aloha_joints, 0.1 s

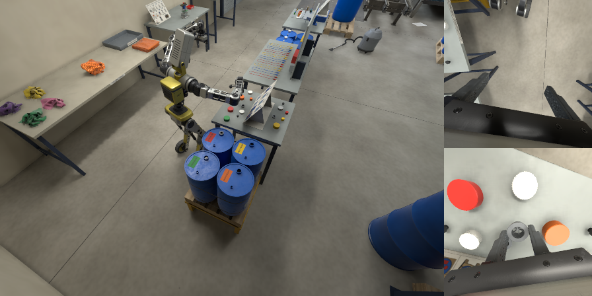R joints 74 66 -77 100 -97 89 -104, 439 -345 69, 0 0 -100, 68 73 0, 40. L joints 122 28 -88 69 -68 115 -133, 470 169 386, 0 0 -100, 0 100 0, 110. Torso joints 415. Base. Camera -788 -1232 1257, 45 40 -80, 67 -74 1
[2.131, 0.486, -1.531, 1.210, -1.187, 2.013, -2.320, 1.00, 1.287, 1.147, -1.345, 1.737, -1.692, 1.555, -1.815, 0.36, 0.415, 0.000, 0.000, 0.000]

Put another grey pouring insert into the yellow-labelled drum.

[2.131, 0.486, -1.531, 1.209, -1.187, 2.013, -2.321, 1.00, 1.274, 1.310, -1.321, 1.851, -1.656, 1.555, -1.730, 0.24, 0.415, 0.000, 0.000, 0.000]
